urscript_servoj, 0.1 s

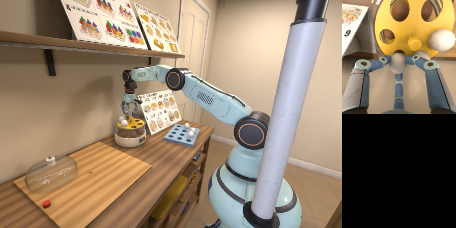R joints 8 59 38 -1 71 -67, 716 -106 170, 13 -4 -99, 50 86 3, 35, tips 0 -28 146, 20 12 146, -22 13 146. Torso joints 317. Base. Camera 21 619 540, 43 -83 -34, -87 -49 8
servoj([0.1391, 1.0255, 0.6695, -0.0114, 1.2333, -1.1743])
rq_move(192)
set_thumb([0.000, -0.028, 0.146])
set_index([0.020, 0.012, 0.146])
set_middle([-0.022, 0.013, 0.146])
set_torso([0.317])
set_base([0.000, 0.000, 0.0000])

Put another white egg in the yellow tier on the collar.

servoj([0.1229, 0.9993, 0.7676, -0.0601, 1.1328, -1.1427])
rq_move(219)
set_thumb([0.000, -0.018, 0.143])
set_index([0.008, 0.005, 0.140])
set_middle([-0.009, 0.006, 0.141])
